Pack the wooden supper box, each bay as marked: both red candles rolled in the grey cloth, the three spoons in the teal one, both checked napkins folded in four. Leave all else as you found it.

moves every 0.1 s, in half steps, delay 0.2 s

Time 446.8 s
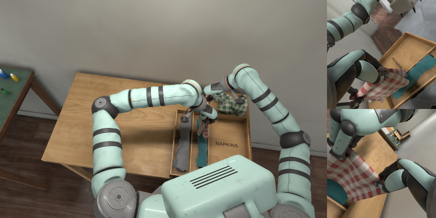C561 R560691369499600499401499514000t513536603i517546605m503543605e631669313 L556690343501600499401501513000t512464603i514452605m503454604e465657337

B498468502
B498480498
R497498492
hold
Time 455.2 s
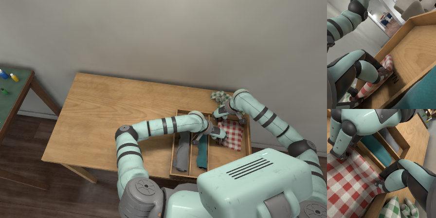C561 R578733364529596496405529512000t513536603i517546605m503543605e641687308 L575733339531595496406531512000t512464603i514452605m503454604e474694321

L499506494
hold
hold
hold
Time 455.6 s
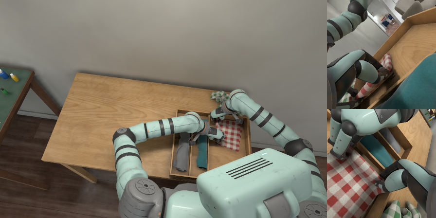C561 R577734364530595496405531511000t513536603i517546605m503543605e640687308 L574734339532595496406532512000t512464603i514452605m503454604e472695320

hold
R502502498 L505504494
R504504498
hold
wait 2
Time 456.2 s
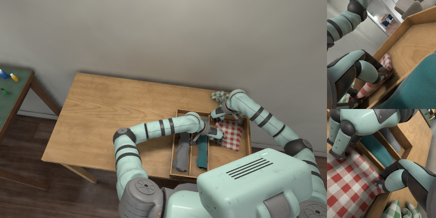C561 R577735364530595496405531511000t513536603i517546605m503543605e639687308 L574735339532595496406532512000t512464603i514452605m503454604e472696320

Rt503522489i499482492 Lt504479489i503517492
R500498496t501513495i500489495m501497498 Lt503488495i503511496m501503499
Rt500499500i500498499m501503500 L503500494t502500500i503504499m500499501
Rt499494502i499502500m501505501 Lt501506502i503500501m500498502
Rt499493502i499502500m500504500 Lt500506502i502499501m500498501
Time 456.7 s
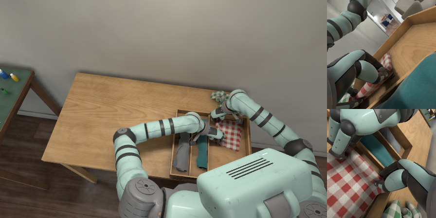C561 R577735364530595496405531511000t514536603i518547605m503545605e639687308 L574735339532595496406532512000t513465603i516452605m503453604e472695320

Rt499494501m500503500 Lt499506502
Rt500495500i500504500m500504500 Lt500505501i501497500m500496500
L503500494t500503500i500497500
R502498496t500497500i500504500m500504500 Lt500503500i500496500m500496500
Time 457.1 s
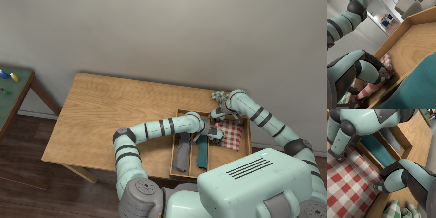C561 R577735364530595496405531511007t513529605i517549605m503549605e639687308 L574735339532595496406532512006t513471605i518451606m503452605e472695320

R500496496t500496500i500504500m500504500 L501498494t500504500i500496500m500496500
R500496498t500496500i500504500m500504500 L501498494
R500496498t500495500i500505500m500505500 L501498494t500505500i500495500m500495500
R500496496 L501496494t500503500i500497500m500497500
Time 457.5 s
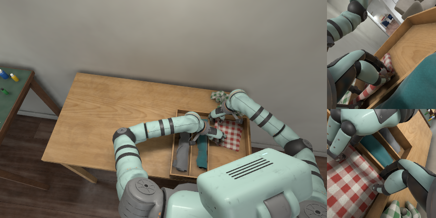C561 R577734365530595496405531511017t513524604i517554605m504554605e639687309 L573734339532595496406532512016t513475605i518446605m503446605e472695320

R498496496t500495500i500505500m500505500 L501496494t500506500i500494500m500494500
R498494498 L499496494t500503500i500498500m500498500
R496492498502502504500t500496500i500504500m500504500 L497494494499500506500t500504500i500496500m500496500
R490490497501502506500t500497500i500503500m500504500 L494490495501500508500
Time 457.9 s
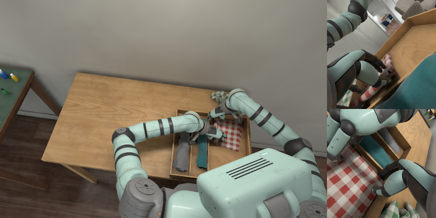C561 R576733365530595496405531511027t513520604i517559605m504559605e639686309 L573733339532595496406532512026t512480605i518441605m503441605e471694320

R488486499501500506500 L492486495501500508500t500503500i500497500m500497500
R488482499501500508500t500498500i500502500m500502500 L490484495501500508500t500503500i500497500m500498500
R490478497501500508500 L488480497501500506500m500498500
R494472497501500508500t500497500i500502500m500502500 L488474497501500508500t500503500i500498500m500498500
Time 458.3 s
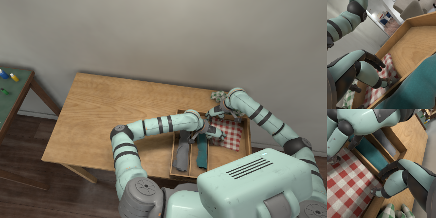C561 R573730365526597497404526512033t512517604i518562605m504563605e638686309 L570730339527596497405527512032t512483605i518438605m503438605e470690322

R498464496501500510500 L486464497501500512500m500498500
R500458496503500512500t500497500i500502500m500502500 L488460495501500514500t501503500i500498500m500497500
R502458496503500514500i500502500 L490460495501500514500m500498500
R504468496501500512500 L492468495501500512500
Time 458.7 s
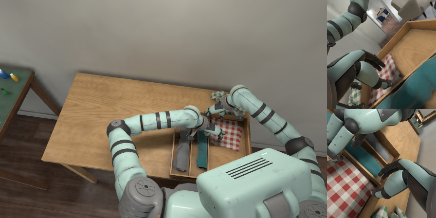C561 R571723365519598498403519512037t512514604i518564605m503565605e640684309 L566723340520598498403520512037t512486605i518436605m503435605e468683325

R504484498
hold
hold
L505502494500500502500
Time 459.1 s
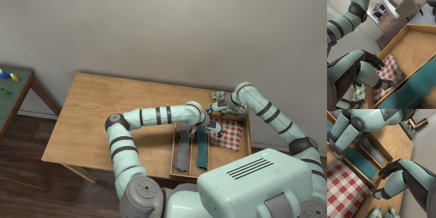C561 R571718365514599498402514512040t512513604i518566605m503565605e642683309 L564718340516599498402516512039t513487605i518435605m503434605e467678327

hold
hold
hold
R510490495501508508500t501499500i500501500m500502500 L492490497495494506500
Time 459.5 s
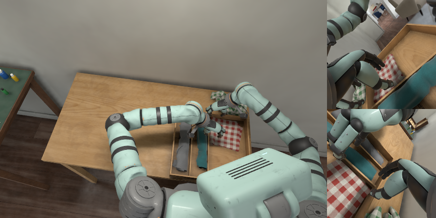C561 R571718365514599498402514512040t512513604i518566605m503565605e642683309 L564718340515599498402515512039t513487605i518435605m503434605e468678327

R518480496503516514500t501497500i500502500m500503500 L480478502491488509500
R524474496505518514500i500502500 L474470504489484511500
R528470497505516514500i500502500m500502500 L467466505487484511500
R532468497503516514500t500498500i500502500m500502500 L465462507489484511500
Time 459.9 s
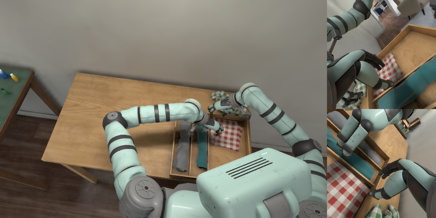C561 R574715365506600500402506521043t513511604i518567605m503568605e647684306 L560714341511599493401511503039t513487605i518435605m503434605e465672327

R532470499503518514500t500498500i500503500m500502500 L463464507489484511500
R532478499503518514500t500498500m500502500 L467472507487484511500
R530484499503518514500 L471478507489484509500
R528492499503520510500t500499500 L475484508491480505500
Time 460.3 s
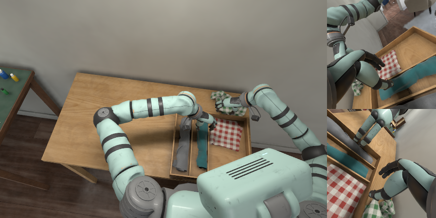C561 R580708365496600502406496534048t513509604i518570605m503570605e654684301 L551706343505599485401503490039t513487605i518435605m503434605e459663326

R528496499504524504500t500499500i500501500m500501500 L477490508494476501500
R526498500502524502500 L479492508496474500500
R528500501502524502500t500499500 L481492508498474498500
R530500501502524502500 L481494510498474498500
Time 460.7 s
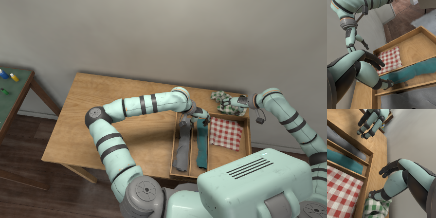C561 R585707366492600505413491549050t513508604i518571605m503571605e660685296 L545703346507598481404501473039t513487605i518435605m503434605e453659323

R530500503502524502500 L483494513496474498500
R530500505502526502500 L483494511496474500500
R530498505502526502500t500499500 L483496511496474500500
R530500503502524502500 L485496513496474498500
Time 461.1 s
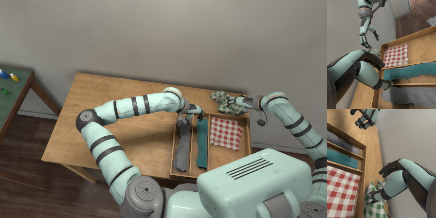C561 R590707367492599507423489562050t513508604i518571605m503571605e663685293 L541702349512597481410503456039t513487605i518435605m503434605e449658320

R530500503504524500500 L485496513498474498500
R528500504504526502500 L487496511498474500500
R528500504502526502500i500501500m500501500 L487496511496474500500
R528502504502524502500 L489498511496474498500
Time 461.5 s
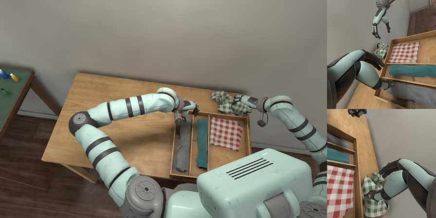C561 R596706369493599511438487577051t513507604i518571605m503571605e666685289 L536700354518597482422503437039t513487605i518435605m503434605e444655316

R528502504502524502500 L489498511496474498500
R526500504502524502500e469512527 L491498511496474498500
R524500502502524500500t500499500e467514529 L491498509496474498500
R522502502502526502500 L491498507496474500500
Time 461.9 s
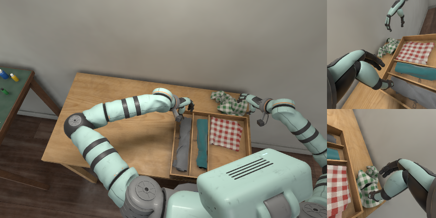C561 R602706370494599513453486587052t513507604i518572605m503572605e668685287 L532699358525595483437502422039t513487605i518435605m503434605e442653314

R522500502502526502500i500501500m500501500 L493498505498474500500
R520500502504524502500 L495498506498472498500
R518502502504524502500 L496500504496472498500
R516502501502526500500 L498500502496474498500
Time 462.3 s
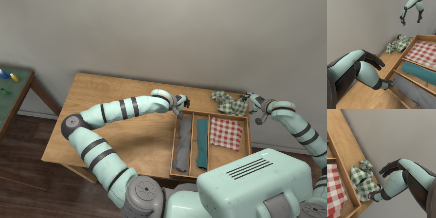C561 R605706372496599516471484594053t513506604i518572605m503572605e668686286 L529699361530595487455502411039t513487605i518435605m503434605e440652312

R512500499502524500500 L500500500496476498500
R508500499502514502500 L502500496498486500500
hold
hold
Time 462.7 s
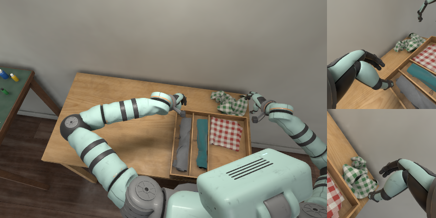C561 R607706372498598517486483598053t513506604i518572605m503573605e667688287 L528698362533594490470501405039t513487605i518435605m503434605e440652312

R504502496500500500500
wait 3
R507502495
L507502493
hold
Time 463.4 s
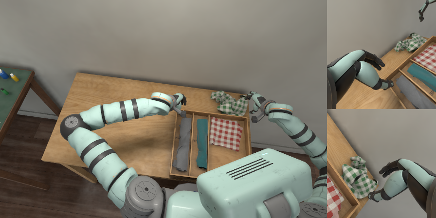C561 R607706372498598517486483598053t513506604i518572605m503573605e667688287 L528698362533594490470501405039t513487605i518435605m503434605e440652312

hold
hold
R507516515498490500500
R507530533496478500500
R506540543496476500500
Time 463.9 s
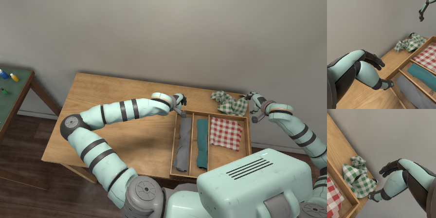C561 R608706373498599517485483597053t513506604i518572605m503573605e667688287 L528698362533594490470501405039t513487605i518435605m503434605e440652312

R506546549498476500500t500499500
R506546545498474500500
R505542539498474500500
R503538530498480500500
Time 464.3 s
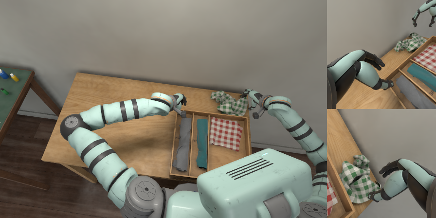C561 R608715383496599513467487593054t513506604i518573605m503573605e662688291 L528698362533594490470501405039t513487605i518435605m503434605e440652312

R500536522498486500500
R499532516498488500500
R499530512498490500500
R499528508498490500500
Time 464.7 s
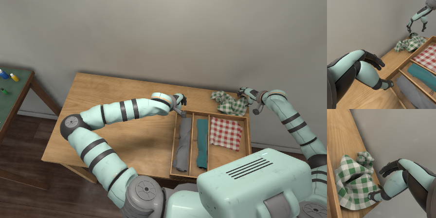C561 R608724390495599509453490588054t513506604i518573605m503573605e657689296 L528698362533594490470501405039t513487605i518435605m503434605e440652312

R501526506500490500500
R500526500500494500500
R502526496
R502526496
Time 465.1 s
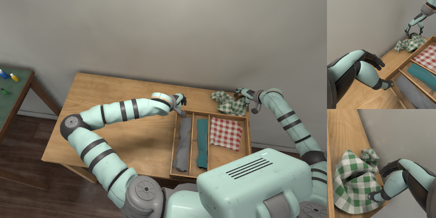C561 R608730392495600507446491584054t513506604i518573605m503573605e654691298 L528698362533594490470501405039t513487605i518435605m503434605e440652312

R502526496
R502524496
R502522496
R503518494
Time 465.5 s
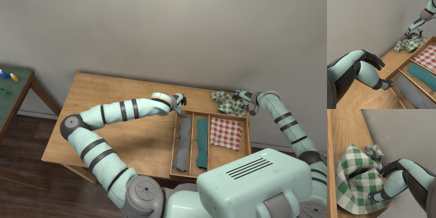C561 R607736393495600507446492584054t513506604i518573605m503573605e652693298 L528698362533594490470501405039t513487605i518435605m503434605e440652312

R503514494
hold
hold
hold
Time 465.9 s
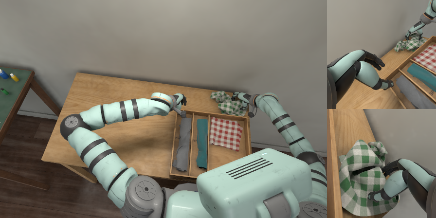C561 R607739393495600507446492584054t513506604i518573605m503573605e651694297 L528698362533594490470501405039t513487605i518435605m503434605e440652312

hold
hold
R500500496
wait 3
Rt500505500i500495500m500495500
hold
Rt500505500i500495500m500495500
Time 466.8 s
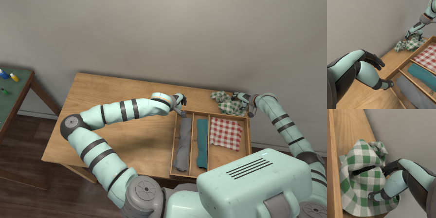C561 R607739393495600507446492584053t513506604i518572605m503572605e651694297 L528698362533594490470501405039t513487605i518435605m503434605e440652312

Rt500505500i500495500m500495500
Ri500495500m500495500
Rt500504500i500495500m500495500
Rt500504500i500495500m500495500
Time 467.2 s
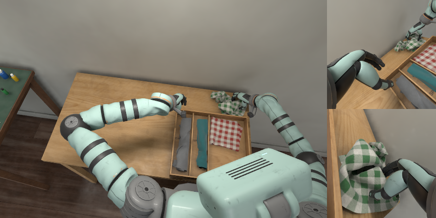C561 R607739393495600507446492584041t513512605i518565605m503565605e651694297 L528698362533594490470501405039t513487605i518435605m503434605e440652312

Rt500504500i500495500m500495500
Rt500504500i500495500m500495500
Rt500504500i500495500m500495500
Rt500505500i500495500m500495500
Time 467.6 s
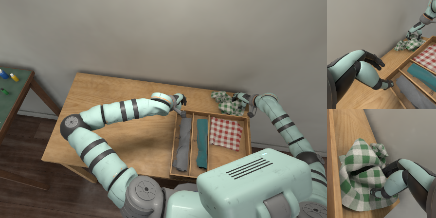C561 R607739393495600507446492584031t513516605i518559605m503559605e651694297 L528698362533594490470501405039t513487605i518435605m503434605e440652312

Rt500505500i500494500m500495500
Rt500505500i500494500m500495500
Rt500505500i500494500m500495500
Rt500505500i500494500m500495500
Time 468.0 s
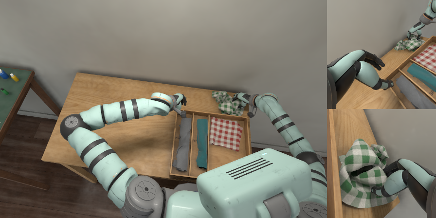C561 R607739393495600507446492584020t513521605i518553606m503554605e651694297 L528698362533594490470501405039t513487605i518435605m503434605e440652312

Rt500505500i500494500m500495500
Rt500506500i500493500m500495500
Rt500506500i500493499m500495500
Rt500506500i500492499m500495500
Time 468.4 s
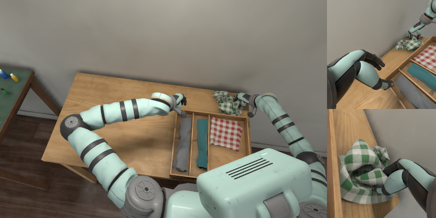C561 R607739393495600507446492584009t513526605i518547606m503548605e651694297 L528698362533594490470501405039t513487605i518435605m503434605e440652312

Rt500507500i500493498m500494500
Rt500507499m500494499
Rt500506499i500497499m500495499
Rt501516495i498490496m501494497
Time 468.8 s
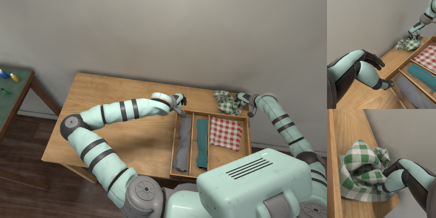C561 R607739393495600507446492584001t513529606i518542605m503543606e651694297 L528698362533594490470501405039t513487605i518435605m503434605e440652312

Rt503527489i497483492m501491495
Rt504535483i496478488m501488493
Rt504534483i497478488
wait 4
R502488496 L505502494496496496500
R502476496502500500500 L503504492495494488500
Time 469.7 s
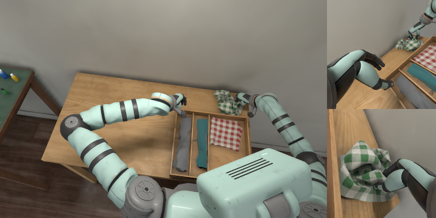C561 R607739393495600507446492584000t513530606i518541605m504542606e651694298 L528698362533594490470501405039t513487605i518435605m503434605e440652312

R501464494 L501506492495494486500
R501458492502500502500 L501506492495492488500
R501454494 L501508492495492488500
R502452496502500502500 L501508492495494486500
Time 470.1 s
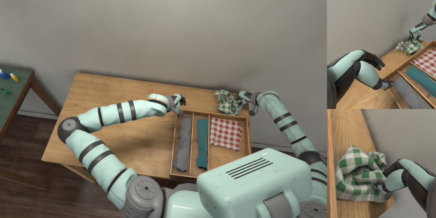C561 R607733393496600508446491584000t513530606i518541605m504542606e652692298 L527699362542590489474500403039t513487605i518435605m503434605e438653310

R500452496501502508500 L501510490496494482500
R499452494501502512500 L499512490496492480500
R497450494501502514500 L499512488496492478500
R495446493501502514500 L499512486496494476500
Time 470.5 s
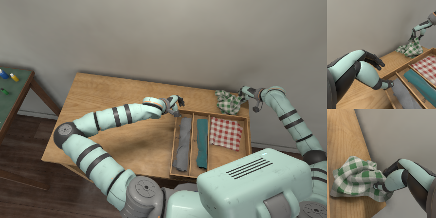C561 R606723392492599509447488584000t513530606i518541605m504542606e655689298 L526700361554584489480500402039t513487605i518435605m503434605e435655306

R492444495501502514500 L497514486496494478500
R492444495501502514500 L499516488496494478500
R490444495499502514500 L501518486496494476500
R490442495499502514500 L501518484496494476500
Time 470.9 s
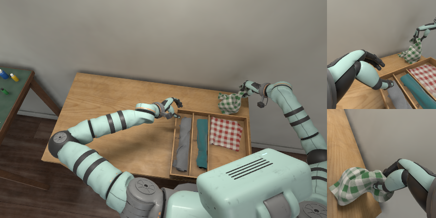C561 R604710392482598509449483584000t513530606i518541605m504542606e657685298 L525702360569572491486501401039t513487605i518435605m503434605e431659301

R489442493501502514500 L504518482496494478500
R489442493501502514500 L506518482496494478500
R489444493501502514500 L508518483494494475500
R489446493501502516500 L511520485496494476500
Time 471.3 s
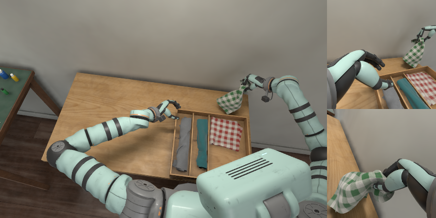C561 R600695391472595509453478585000t513530606i518542605m504542606e658680300 L523705360583556494492501400039t513487605i518435605m503434605e428668293

R489444493501500516500 L513520485498494478500
R489442493499500516500 L513520485500496480500
R487442493497500516500 L513520485500496480500
R483438490497500516500 L513520487500494480500
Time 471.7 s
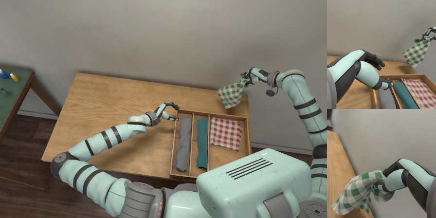C561 R596683391461592509456473586000t513530606i518542605m504542606e659676301 L523708360591541498497500400039t513487605i518435605m503434605e428680287

R483438490499500516500 L513522489500494480500
R483438490499500516500 L513522487500494480500
R483440490497498516500 L513522489500494480500
R485444491497498516500 L513520489502494480500
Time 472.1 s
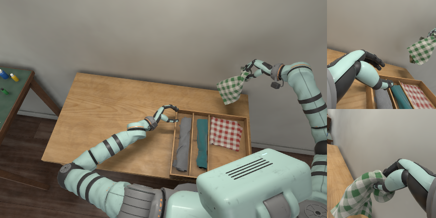C561 R591669389452587507459470586000t513530606i518542605m504542606e658671304 L522712360596526503503501400039t513487605i518435605m503434605e431692281

R487450491498500518500 L511520491502494480500
R487456491498500518500 L511516491500494480500
R491466491499500516500 L509514493500494482500
R495474493499500514500 L509512493500494482500
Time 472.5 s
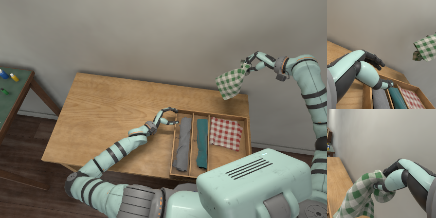C561 R587658388443582505461468586000t513530606i518542605m504542606e656668306 L523715360599513507507501400039t513487605i518435605m503434605e434699277

R500484496499500510500 L509506493501496488500
hold
L509500493
hold
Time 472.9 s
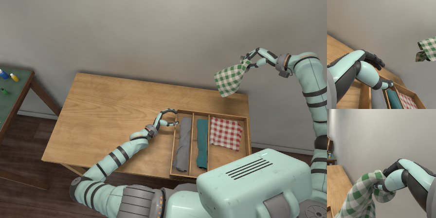C561 R585653388437577504463466587000t513530606i518542605m504542606e655667307 L523717360599503511511500401039t513487605i518435605m503434605e437704273

hold
R505500494
hold
L509498495
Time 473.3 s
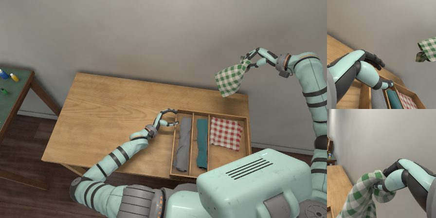C561 R584653388437577504463466587000t513530606i518542605m504542606e656667306 L522717360599503511511500401039t513487605i518435605m503434605e437704273

hold
hold
L511500493
hold
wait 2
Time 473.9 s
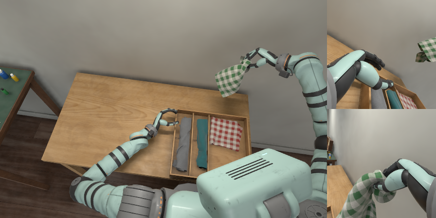C561 R585653388437577504463466587000t513530606i518542605m504542606e656667306 L523716360599503511511500401039t513487605i518435605m503434605e437705273

hold
B500503499
B500510499
B500520500
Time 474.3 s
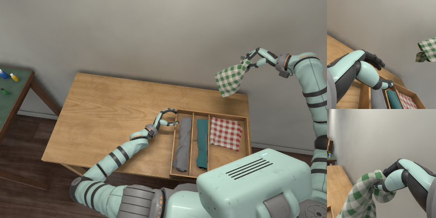C561 R585653388437577504463466587000t513530606i518542605m504542606e656667306 L523716360599503511511500401039t513487605i518435605m503434605e437705273

B501531500
B501542499
L501502494 B501551498
B501557498
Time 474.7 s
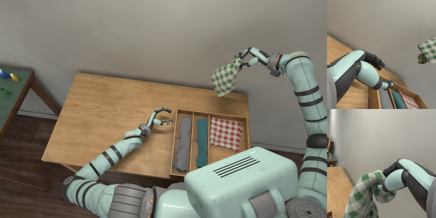C561 R572653389436577503463466587000t513530606i518542605m504542606e642667308 L510716361599503511511500401039t513487605i518435605m503434605e424704275

B500560500
L497502512 B499562501
R480512526 L484512523 B500565501
L484508519498498500500 B500565501
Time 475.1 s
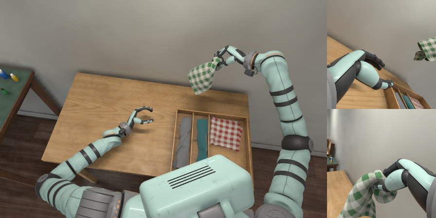C561 R552652389436576505464464586000t513530606i518542605m504542606e621666312 L490715361599503511511501401039t513487605i518435605m503434605e404703281

L494500503 B500562500
R507492491 L503492490 B500557500
B500551500
B500544500
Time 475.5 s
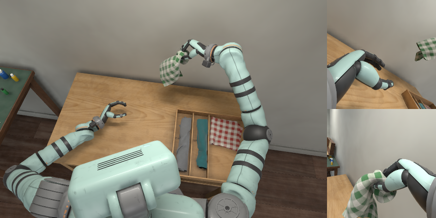C561 R517654397437577504464466587000t513530606i518542605m504542606e584666318 L455717369599503512512500401039t513487605i518435605m503434605e369701286

B500535500
R502500500 B500525500
B500514500
hold
